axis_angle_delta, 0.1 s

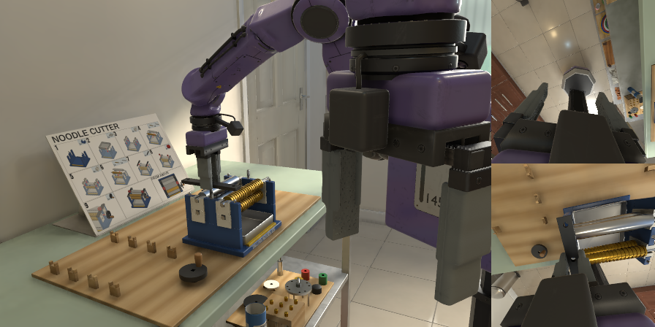R 341 -483 176, 0 0 -100, -85 -53 0, 21. L 461 157 318, 0 0 -100, 0 -100 0, 94. Base. Camera 673 350 456, -44 -86 -26, -89 46 -4

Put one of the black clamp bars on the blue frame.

right position: 0.0 0.1 -0.3; rotation: 0.55 0.38 0.74 0.1; gripper: 0.0
left position: 0.0 0.0 0.0
base: 0.0 0.0 0.0
